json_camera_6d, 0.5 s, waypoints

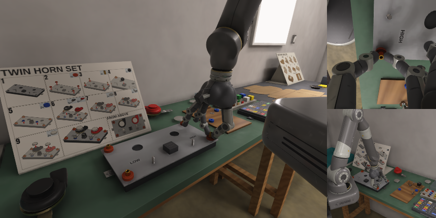R 161 73 563, -3 91 41, -61 -34 71, 8, tips 0 -17 176, 30 94 176, 0 14 178, -30 95 177. Camera 327, 0 -93 -36
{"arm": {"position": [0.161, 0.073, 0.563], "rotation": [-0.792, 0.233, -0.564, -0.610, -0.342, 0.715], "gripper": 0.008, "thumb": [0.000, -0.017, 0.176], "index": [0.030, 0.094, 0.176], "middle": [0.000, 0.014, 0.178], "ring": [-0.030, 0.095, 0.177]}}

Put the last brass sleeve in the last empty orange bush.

{"arm": {"position": [0.161, 0.073, 0.563], "rotation": [-0.792, 0.233, -0.564, -0.610, -0.342, 0.715], "gripper": 0.035, "thumb": [0.000, -0.032, 0.176], "index": [0.030, 0.110, 0.168], "middle": [0.000, 0.029, 0.178], "ring": [-0.030, 0.111, 0.168]}}
